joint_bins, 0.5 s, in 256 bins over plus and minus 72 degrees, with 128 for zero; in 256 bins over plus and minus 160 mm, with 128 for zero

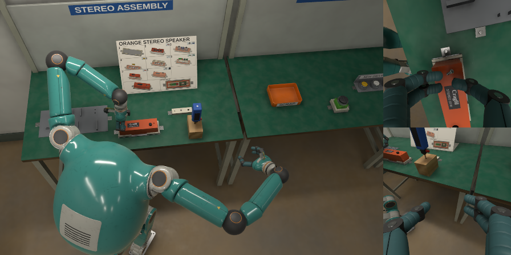R joints 144 132 -123 89 149 -71 6, 428 -506 128, 47 66 -58, 82 -57 0, 62, tips 0 -40 145, 12 39 147, -12 39 147. L joints 150 65 -112 136 -71 64 107, 347 125 71, -4 3 -100, 95 31 -3, 14, tips 0 16 129, 12 -15 130, -12 -15 131. Torso joints 347. Base. Camera -384 -491 1591, 49 17 -86, 40 -91 5

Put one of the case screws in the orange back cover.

128 128 128 128 128 128 128 126 128 128 128 128 128 128 128 128 128 126 129 130 127 128 130 110 24 128 128 128 128 129 127 128 129 128 128 128 128 128
